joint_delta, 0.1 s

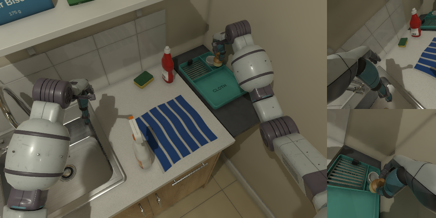R joints 55 32 6 68 12 -79 3, 819 -653 118, -4 -10 -99, 92 -40 0, 29, tips 22 32 153, 31 83 155, 6 82 155. L joints 79 26 -53 83 55 -76 14, 846 56 228, 0 0 -100, -87 49 0, 119, tips 21 14 152, 30 -130 154, 6 -130 154. Torso joints 548. Base. Camera 250 103 934, 47 -32 -82, -59 -81 -3

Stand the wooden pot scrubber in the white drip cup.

R514498495479499502497485t500509498i500495499m500496499 B500500500
